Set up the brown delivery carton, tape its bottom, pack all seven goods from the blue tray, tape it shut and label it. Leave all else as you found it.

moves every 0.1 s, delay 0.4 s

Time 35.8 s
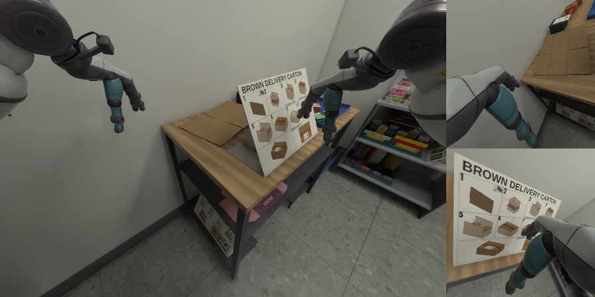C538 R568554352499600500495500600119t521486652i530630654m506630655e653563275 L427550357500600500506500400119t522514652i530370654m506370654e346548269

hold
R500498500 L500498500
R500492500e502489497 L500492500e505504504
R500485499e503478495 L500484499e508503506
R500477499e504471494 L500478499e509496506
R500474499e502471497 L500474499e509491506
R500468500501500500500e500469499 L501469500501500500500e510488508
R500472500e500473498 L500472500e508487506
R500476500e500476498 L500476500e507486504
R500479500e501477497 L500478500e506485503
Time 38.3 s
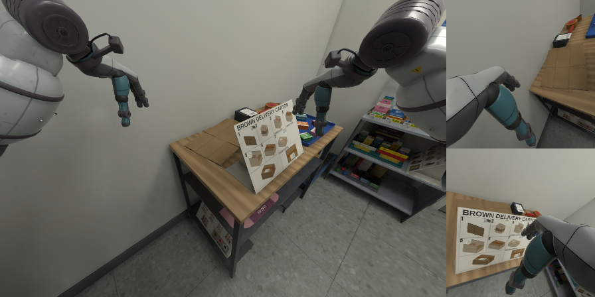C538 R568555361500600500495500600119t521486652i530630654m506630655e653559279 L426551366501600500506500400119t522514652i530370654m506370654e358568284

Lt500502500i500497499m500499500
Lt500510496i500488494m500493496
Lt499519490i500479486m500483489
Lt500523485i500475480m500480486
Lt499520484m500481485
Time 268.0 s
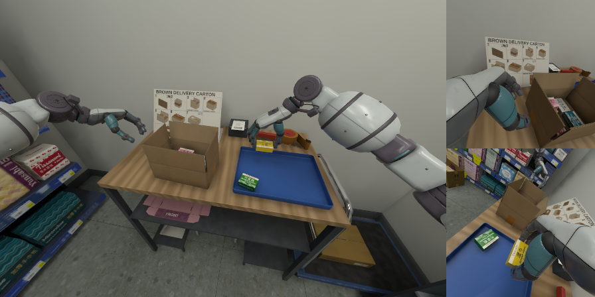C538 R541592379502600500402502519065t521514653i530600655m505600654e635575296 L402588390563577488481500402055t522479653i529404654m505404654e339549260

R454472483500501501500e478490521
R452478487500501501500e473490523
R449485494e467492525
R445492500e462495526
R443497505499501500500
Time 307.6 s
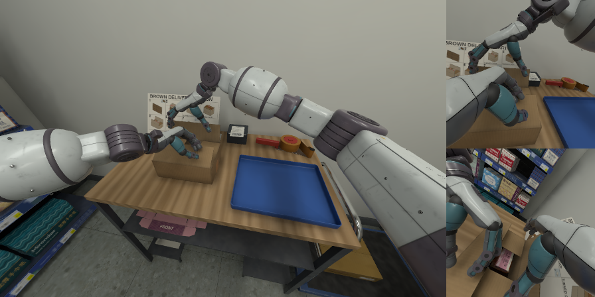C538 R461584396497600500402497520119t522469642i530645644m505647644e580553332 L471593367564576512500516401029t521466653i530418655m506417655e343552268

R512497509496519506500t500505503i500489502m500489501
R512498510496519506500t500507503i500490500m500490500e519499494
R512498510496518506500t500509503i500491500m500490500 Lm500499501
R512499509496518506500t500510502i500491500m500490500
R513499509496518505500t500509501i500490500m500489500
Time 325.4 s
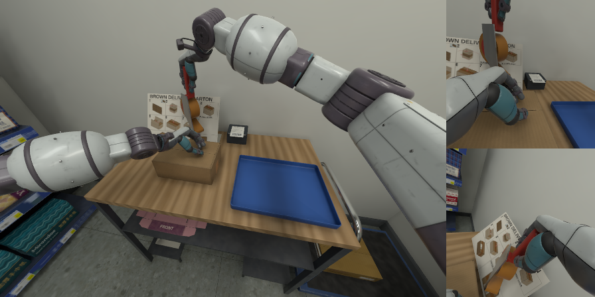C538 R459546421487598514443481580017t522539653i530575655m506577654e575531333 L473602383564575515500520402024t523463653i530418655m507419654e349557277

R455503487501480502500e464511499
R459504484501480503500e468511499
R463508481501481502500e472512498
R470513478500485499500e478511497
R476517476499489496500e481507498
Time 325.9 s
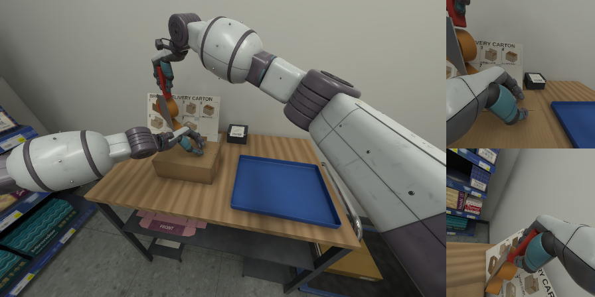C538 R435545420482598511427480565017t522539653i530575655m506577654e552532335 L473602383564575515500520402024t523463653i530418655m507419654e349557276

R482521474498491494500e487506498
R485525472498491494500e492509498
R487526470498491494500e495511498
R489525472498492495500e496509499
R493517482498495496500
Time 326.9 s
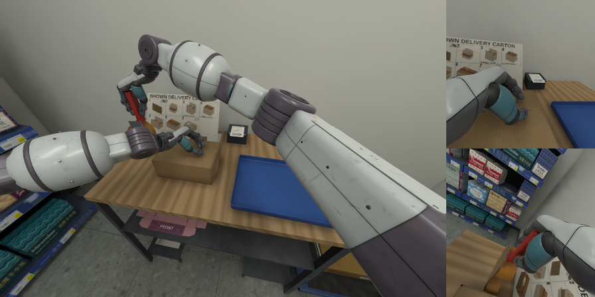C538 R410564395490599500404490526017t522539653i530575655m506578654e535541334 L473602383564575515500520402024t523462653i530418655m507419654e349557276

hold
hold
R500498501
hold
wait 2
R505499498498497494500e492486499
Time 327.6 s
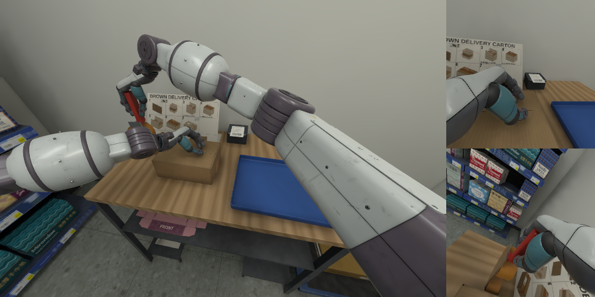C538 R410563395490599500404490526017t522539653i530575655m506578654e534541334 L473602383564575515500520402024t523463653i530418655m507419654e349557276

R511498497496494488500e486473496
R514496497496494489500e491474496
R515497498497496494500e501484499
R516498498e513490501
R517499498499500498500e516491502
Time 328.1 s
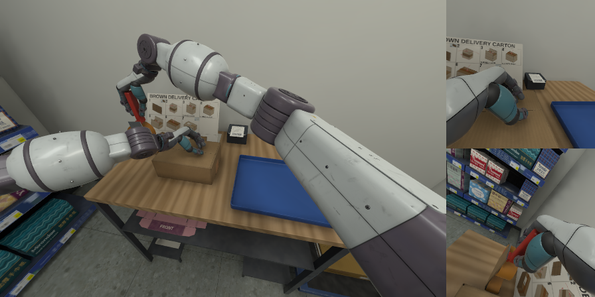C538 R410563395492600498403493525017t522539653i530575655m506577654e533539334 L473602383564575515500520402024t523463653i530418655m507419654e349557276

R516498498e518494501
R513498498e513497501
R509499499e507498500
R505500500e500499499
Ri499481493e495498499
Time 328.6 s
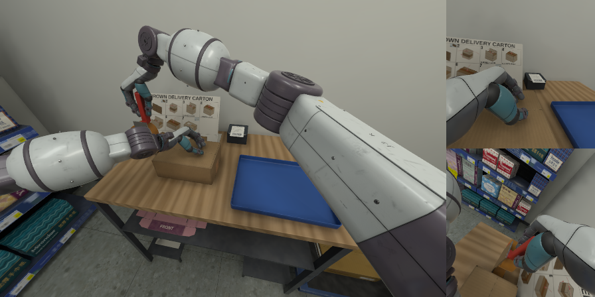C538 R418562393502600495402503519016t522538654i530574654m506576653e536531334 L473602383564575515500520402024t523463653i530418655m507419654e349557276

hold
hold
R507493500500500499500
R512487499500500502500
R516484498500500504500
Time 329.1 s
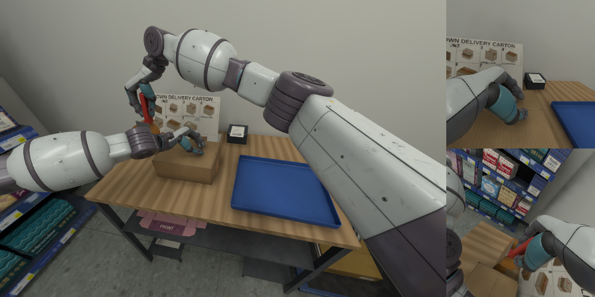C538 R421562392501600495402502519016t522540653i530576655m506577654e541532334 L473602383564575515500520402024t523463653i530418655m507419654e349557276

R517487498500500504500e525499500
R517488498501500505500e528501500
R519489498501500506500e529506500
R520491497501500507500e529511500
R521492497501500508500e531511499
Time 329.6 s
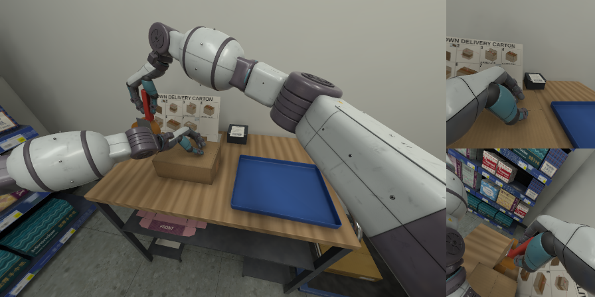C538 R424558392495600496402496519016t522540653i530576655m506577654e547533335 L473602383564575515500520402024t523463653i530418655m507419654e349557276

R521495497501500508500e531513498
R522497497501499508500e531514497
R521500497500499507500
R520502497500500506500
R520502497500500505500
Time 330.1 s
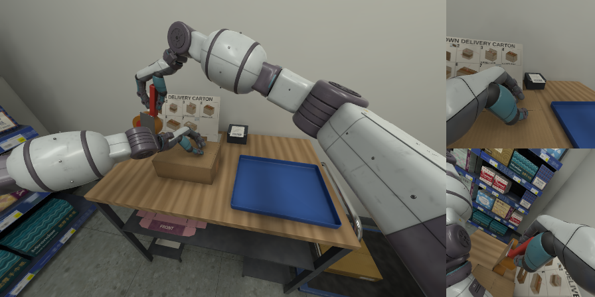C538 R432553390480598500404481519016t522540653i530576655m506577654e563538335 L473602383564575515500520402024t523463653i530418655m507419654e349557276

R522503497500500503500
R524504496500500502500 Lt498503500
R523505496
R515505498e513500496
Re503497499
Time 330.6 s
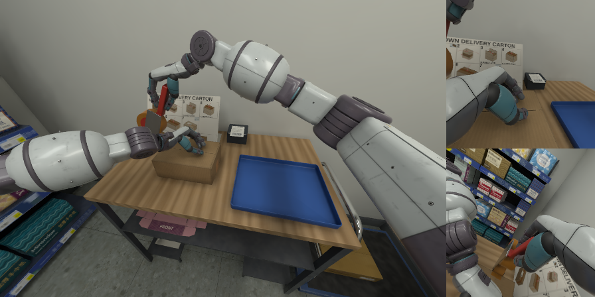C538 R442553388467594502407467518016t522540653i530576655m506577654e578546332 L473602382564575515500520402024t523463653i530418655m507419654e349557276

hold
hold
hold
R500505502 L500495498
R500504502 L499485493500500500500
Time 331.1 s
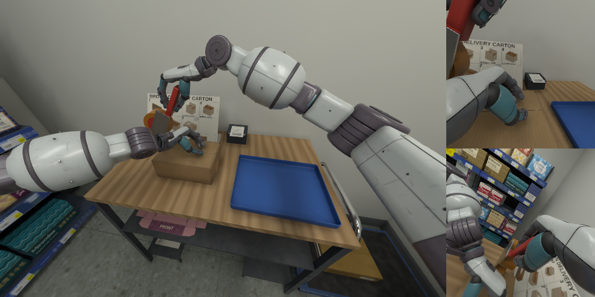C538 R450553387463593503409463518016t522540653i530576655m506577654e587549330 L473602383564575515500520402025t523464653i530418655m506419654e349557277

L496483477503500500500
R499503500 L492491460506501500500e481503468
Rt501526490m500492497 L491498449508501499500e478508459
L491502450508501499500
L494510465511501499500
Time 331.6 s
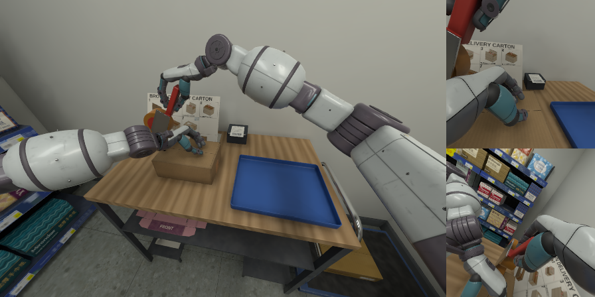C538 R450553387463593502409464518016t522540653i530576655m506577654e587549330 L473599381564575515500520402027t521465653i530418655m506418654e348556275

L497517481515501499500e494526474
R506504501499500499500 L500521492513501499500
R513505499500500500500 L501519497508501500500
R524506496500500502500e523508492 L501512500503500500500
R532507494500500503500e531511488
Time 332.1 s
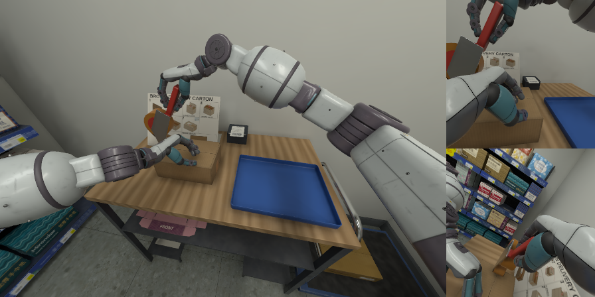C538 R450552387464593502408464518016t522539653i530576655m505577654e587549330 L469597361564572525499534406027t521466653i530418655m506418655e340561258

R537507493500500503500e533513486
R538508494500500502500e533514484
R537508494500499502500e533513483 Lm499500500
R536508494500499503500e532513482
R536508493500500503500e531513481
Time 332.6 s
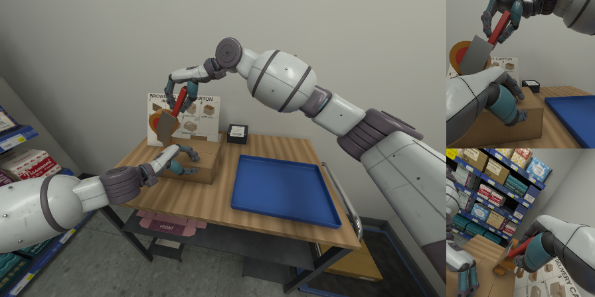C538 R458553385460592503410460518016t522540653i530576655m505577654e596552327 L469604359564568534499546411028t521466653i530418655m506418654e340569253

R537507493500500502500e530512480
R537507493499500502500e528511480
R536507494499499502500e526511480
R536508494500499502500e526509479
R536507494500500501500e526508478
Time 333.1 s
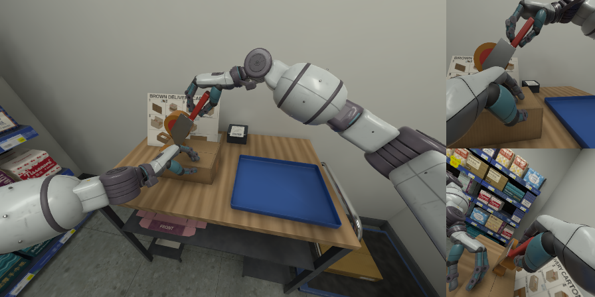C538 R476555382452588505414452517016t522540653i530576655m505577654e613560318 L469604359565568534499546411028t521466653i530418655m506418654e339569253

R537507494500500501500e525507478
R537507494499500501500e524507477 Lm500501501
R537508494499499502500e522508477
R536507494500499502500e522506476
R536508494500499501500e522504476 L500504501
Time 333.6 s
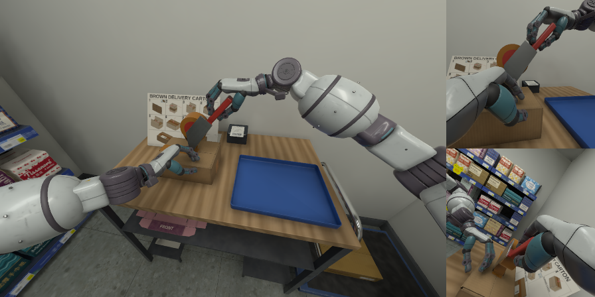C538 R494557378446584506417446516016t522540653i530576655m505577654e627566306 L469604359565568534499546411028t521466653i530418655m506418654e339569253

R535506494500500501500
R524505496
R510504499
Rt500527490m501492498
hold
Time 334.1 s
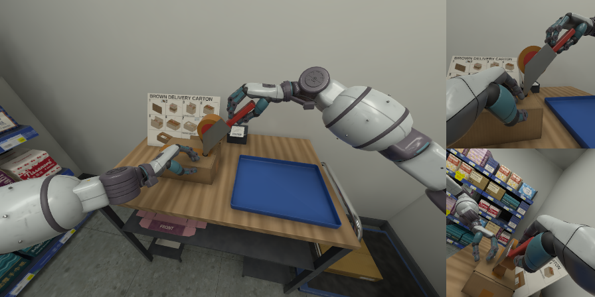C538 R513559375441580507421441515016t522540653i530576655m505577654e639571294 L469604359564568534499546411028t521466653i530418655m506418655e339569253

hold
R507503500
R514503498499500499500 L500505501
R518506497499501504500
R518509497499502511500 L500506501
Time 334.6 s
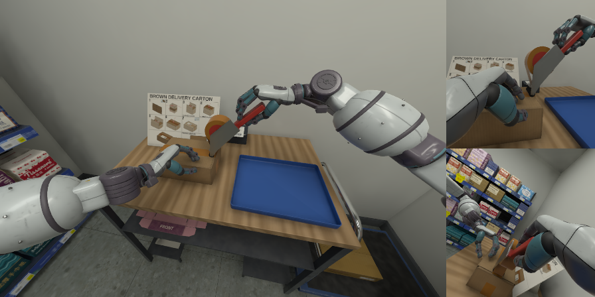C538 R519560374440579507422439515016t522540653i530576655m506577654e643572290 L469604359564568534499546411028t521466653i530418655m506418655e339570253

R516511498499504516500 Lm500501499
R515510499500504518500t503525491m500489495e507531472
R514509498500504520500e503535472 Lm499501500
R513510497500504521500 L500505501
R513509497500504520500e489550473
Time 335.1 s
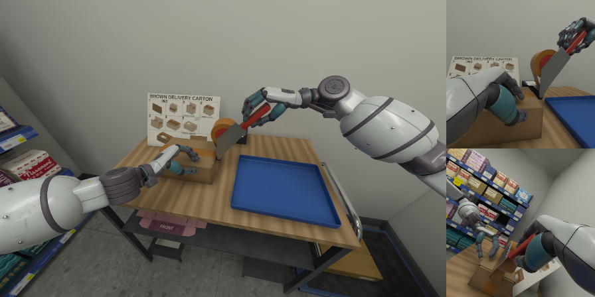C538 R525562372434575508427434516016t520541653i530576655m506578655e646576284 L469604359564568535499546411028t521466653i530418655m506417655e339570253

R514510498500504518500e481556475
R514512499500503513500t505527491e480549479
R513514499500501508500e481539484 Lm499502500
R510515499501500505500e480534489 Lm499502501
R505517499501499505500e476535492
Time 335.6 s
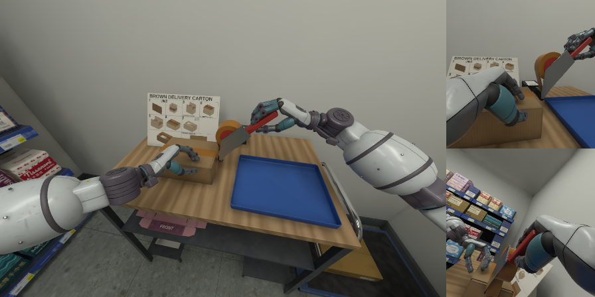C538 R532565371415550513453414521017t519539653i530575654m506578655e646594270 L469604359564568535499546411028t521466653i530418655m506417654e339570253

R497515501501499504500t506527490e475531496
R491510503501500504500e476525500
R490509503501500504500e478522500
R493511502500500504500e480521498
R496507501500500504500e485515498 Lm500502500
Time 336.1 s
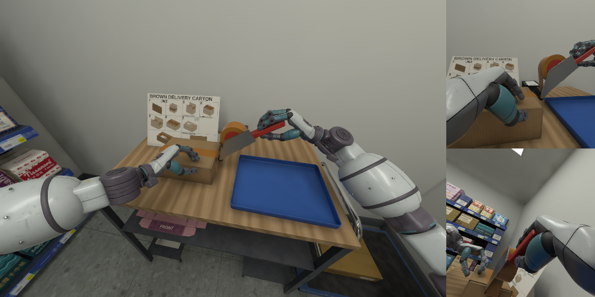C538 R537572370409538516466409522017t519539653i530575654m506578655e637613262 L469604359564568535499546411028t521466653i530418655m506418654e339570253

hold
Rt508528491i500485494
hold
hold
R496505501501500503500
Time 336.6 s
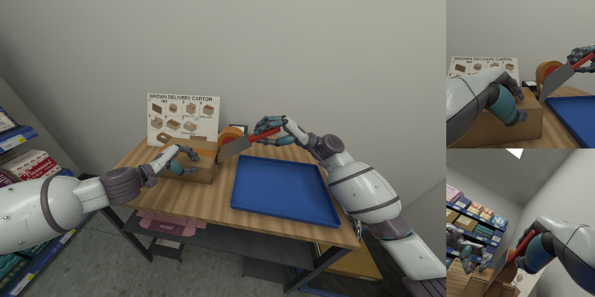C538 R534577371408535516469407521017t519538653i530574654m506577655e629622261 L469604359564568535499547412028t521466653i530418655m506418655e339570253

R493507501500499501500
R484497503499499495500
R476482505498500489500
R470473506498500485500
R468474506497500485500e517452534
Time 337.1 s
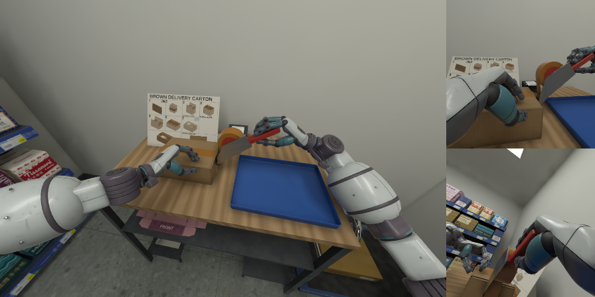C538 R534578371408535516468408521017t520538653i530574654m506577655e629622261 L469604359564568535499547411028t521466653i530418655m506418654e339570253

R468476506497500485500 Lm499501500
R470479506498501486500t508529491
R479486504499501492500
R490494502
hold
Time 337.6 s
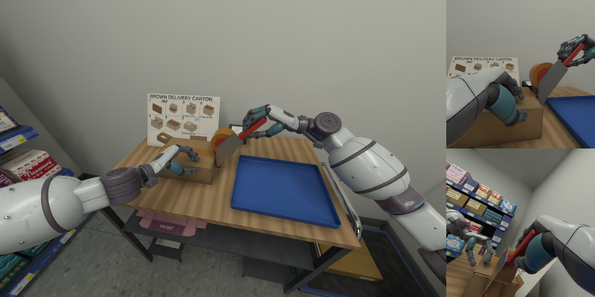C538 R522571373421560512444421525017t520538653i530574654m506576655e637604273 L469604359564568535499547411028t521466653i530418655m506418654e339570253

hold
R511496499t509529490 L500493501m500502501
R522491497 L498481502
R529481495e514495485 L491473506497501500500
R526473494e513489491 L483476508496502501500m500499500
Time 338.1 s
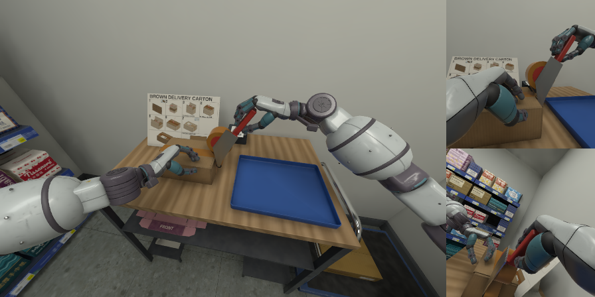C538 R516567374430570511434430527017t520538653i530573654m506576655e639590283 L469604359564568535499547411028t521466653i530418655m506417654e339570253

R520465496e509485498 L474482513494503502500m500499499
R515463499e505485503 L467490517493504503500e493472494
R513468502500501500500 L465492520493504503500e494475494
R513478505499505499500 L466494518493503503500
R514486506499508498500t503528490i499482494m500494497 L469491517494503503500
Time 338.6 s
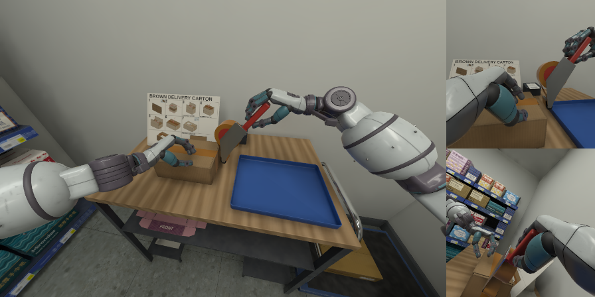C538 R526560372428569512436428527016t524538653i531575654m506575654e644587278 L466596361565569532498543410027t521466653i530418655m506419655e337562253

R516492506499509498500 L470492515494503503500
R517496507499511497500 L470493516494503503500e499483500
R516500509499512496500 L469493516494503503500e501495502
R517502511498513495500 L467493518493503503500
R521504514498515494500 L461491521492504503500
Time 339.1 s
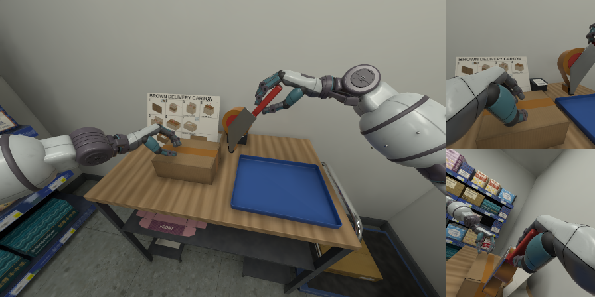C538 R534547374431571516436431533016t524538653i531575655m505575654e648579278 L448591370563576519490532406027t521466653i530418655m506418654e335547251

R525506516498518493500 L465491519493504503500
R526506517498519493500 L480495510
R526506516498519493500
R526506516498519493500
R526506516498519492500e504486497 L500500499500500500500
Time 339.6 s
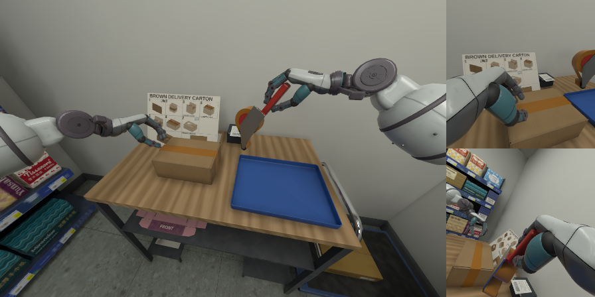C538 R543548379442577526438437548016t524538653i530575655m505575654e655569273 L432587378560580508484521404027t521466653i530418655m506418654e335543252

R525507517498518492500e502489500 L500500500
R525506518498518492500t502528490
R525507518498519492500
R526506518498519492500
R526506518498519492500
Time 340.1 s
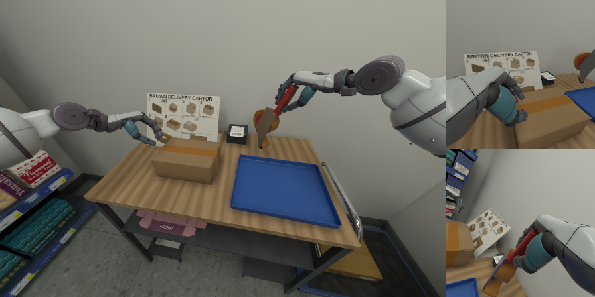C538 R558553390465586537451449571016t524538653i530575655m505575654e658561269 L427586380559581503481518403027t521466653i530418655m506418654e336543253

R525506518498519491500
R524507518498519491500
R525507519498518491500
R525507519498518491500
R525508519498519491500
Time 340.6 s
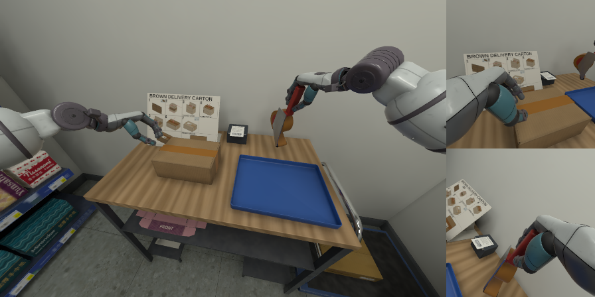C538 R572557399489591540470459586016t523538653i530575655m505575654e657559272 L427586380559581503481518403027t521466653i530418655m506418654e336543253

R524508519498519491500e485499522
R524507520497519491500e484498523
R525507520497518491500e483498523
R524508520497518490500
R523509519498518490500
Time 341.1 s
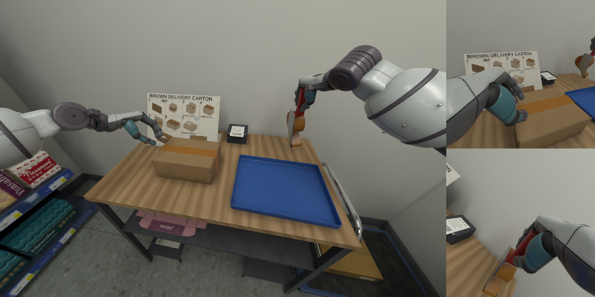C538 R586561408514593534494466594016t523538653i530575655m505575654e651560281 L427586380559581503481518403027t521466653i530418655m506418654e336543253

R519512516498516491500
R512518511499511494500
R504524507499506496500
R498529503
R490530502500500500500e496510501
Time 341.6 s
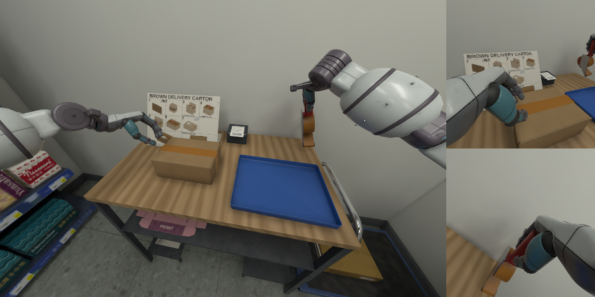C538 R599566418535591521519471594016t523538653i531575655m505576654e643560292 L427586380559581503481518403027t521466653i530418655m506418654e336543253

R478527504499499502500e491509507
R468526507497498504500t503528490m501491496e484510513
R463529509496498506500e480513516
R464530509495498508500e481513514
R467531508495498509500e482514512
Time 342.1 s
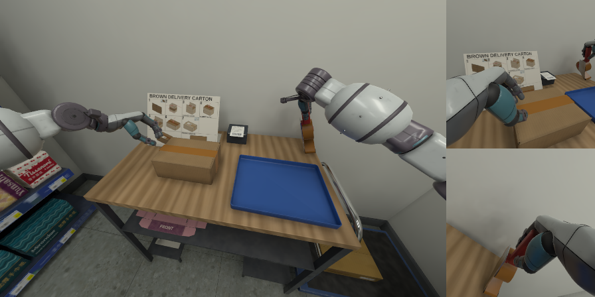C538 R599579421540590517525471592017t521539653i531575655m505576654e639564296 L427586380559581503481518403027t521466653i530418655m506418654e336544253

R470533507495497509500e484515509
R473535507495497509500t506526491e485516507
R477539506495498510500e487517504
R481539506496498510500e490516502
R484538504496498509500t507527491
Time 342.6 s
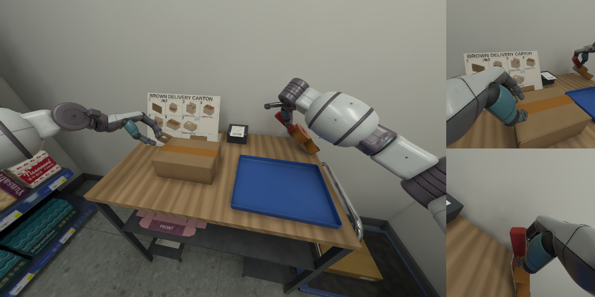C538 R581594425529595510524482595016t519540652i531575655m506577654e630570303 L427586380559581503481518403027t521466653i530418655m506418654e336544253

R488537503496498508500
R492533502497498507500
R495529502498498506500
R497520501499499505500
R499510500
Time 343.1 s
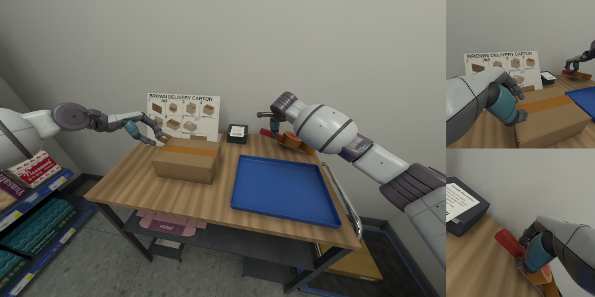C538 R570613427514599502522495597016t519539652i531575655m506577654e623578306 L427586380559581503481518403027t521466653i530418655m506418654e336543253

hold
Rt505528491i498481493m500494498
hold
hold
hold
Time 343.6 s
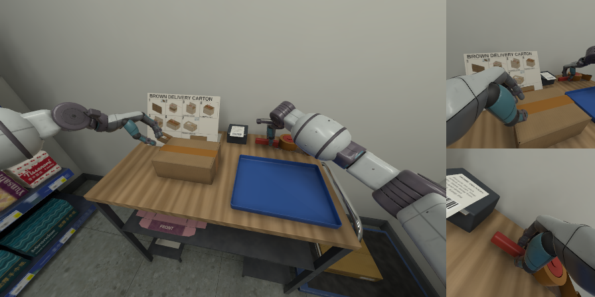C538 R567624428507600499520500598016t522539653i531575655m506575653e621583305 L427586380559581503481518403027t521466653i530418655m506418654e336544253

R501500500
R502500499
hold
hold
hold
Rt505523493i501485495m501495499
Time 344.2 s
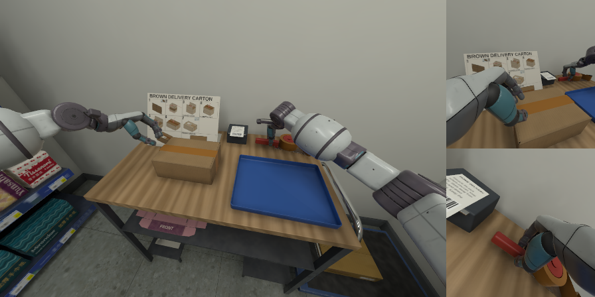C538 R567624428507600499520500598016t522539653i528575655m505575653e621583305 L427586380559581503481518403027t521466653i530418655m506418654e336544253

Rt502509498i500494499m500498500
Rt500499500i499500500m499500500
Ri499500500m500500499
Ri500501499m500501499
Rt500500499m500501500
Rt500498499i500503499m500503500
Rt500494500i500508500m500507501
Rt500493500i501509500m500509501
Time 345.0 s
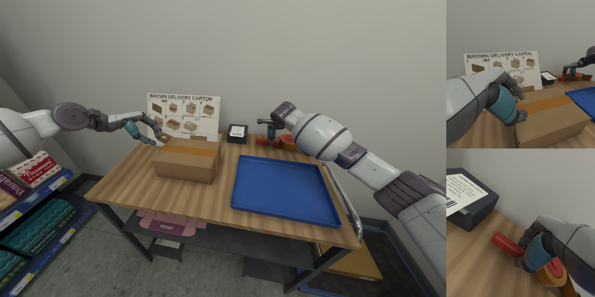C538 R568624428507600499520500598019t522536654i528577655m505576653e621583305 L427586380559581503481518403027t521466653i530418655m506418654e336544253

Rt500496500i501505500
Rm501502501
hold
R500499500t500499500i500501500m500501500
R499487500t500495500i500505500m500505500
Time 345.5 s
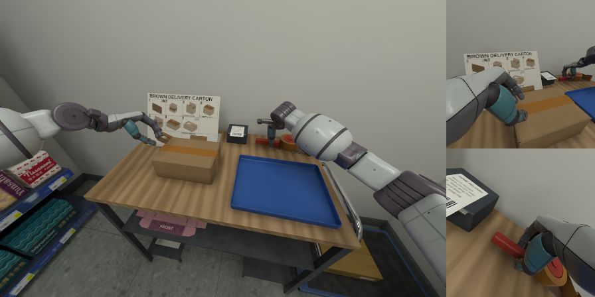C538 R568624428507600499520500598032t521531653i529584655m505583654e621583305 L427586380559581503481518403027t521466653i530418655m506418654e336544253

R498472500t500501500i500499500m500498500e502487504
R493466498504499500500t500505500i500496500m500495500e505487502
R486470495508499500500t500505500m500495500
R476479491512498501500t500500501i501500500m500499500
R470482490516498501500t500504499i500497499m500499499
R468487489518497501500t500501500i500499500m500499500
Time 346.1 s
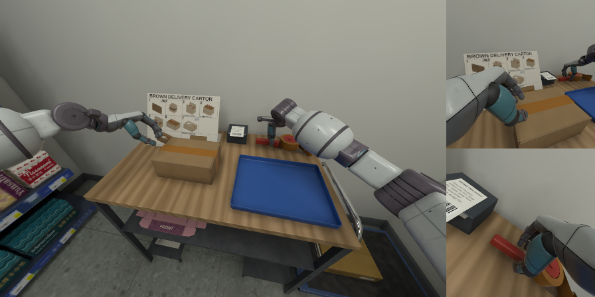C538 R567619428507600499520500598040t521528653i529588654m506588655e621581305 L427586380559581503481518403027t521466653i530418655m506418654e336543253

R467487489518497501500t500502499i500500501
R467489489518497501500t500506499i500498500m500498500e503512491
R466491489518497502500t500500501i500499500m500499500e501513492
R467494489518497501500t500502500i500497499m500499500
R467497489518497501500t500497500i500500501m500501500
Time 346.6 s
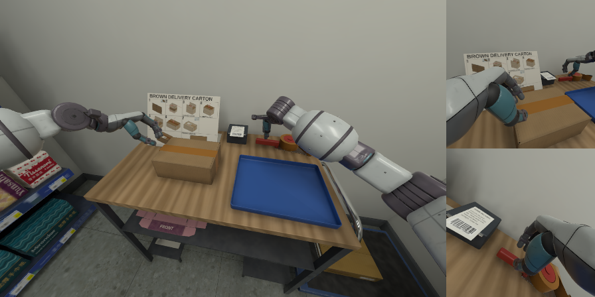C538 R556607425505598521517478596028t522534653i530583654m506583654e625583302 L427586380559581503481518403027t521466653i530418655m506418654e336544253

R467499490518497501500t500498500i500500501
R466501490519497502500i500501500
R467503490519497501500e489525492
R467504490519497501500e487525493
R467504491519497501500e485526493
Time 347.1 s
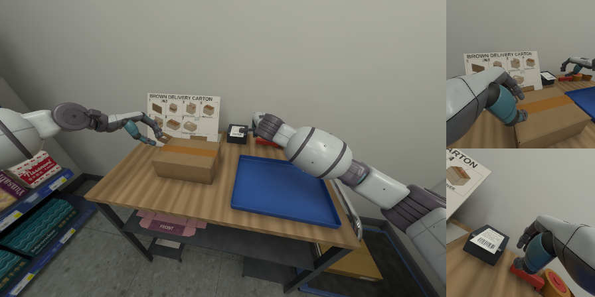C538 R539602420502586550513450586025t521536653i530581654m506581654e625591298 L427586380559581503481518403027t521466653i530418655m506418654e336544253

R468506491518497501500e483528492
R478504494512498501500
hold
R498501500
R500501500
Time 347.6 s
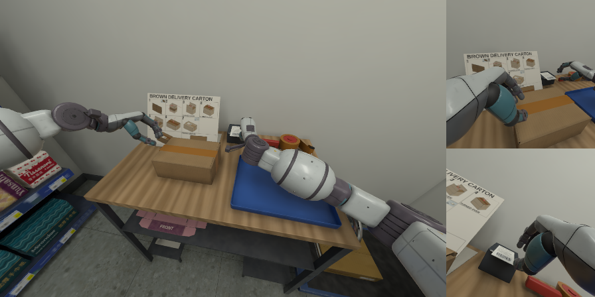C538 R523602416497566575511426566028t521534653i530582654m506582654e618603294 L427586380559581503481518403027t521466653i530418655m506418654e336544253

hold
hold
hold
hold
R499500501
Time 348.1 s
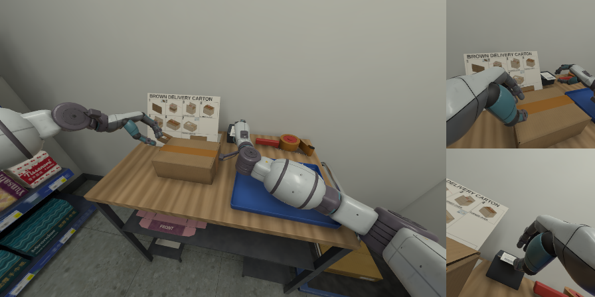C538 R517603415495558581510419558028t521534653i530582654m506582654e615608293 L427586380559581503481518403027t521466653i530418655m506418654e336544253

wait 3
Re503495502
Re508485507
Re511476511
Re511473512
Re509472512
